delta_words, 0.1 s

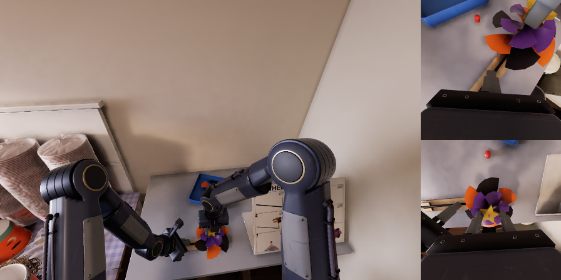R 11 680 325, 0 100 0, 99 0 13, 40. L -100 761 312, 44 82 37, 64 0 -77, 0. Base. Camera 793, 0 57 82, 100 0 0

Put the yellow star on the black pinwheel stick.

R right 0 tipaway 0 open 15 L down 2 tipaway 0 open 1 B500500500
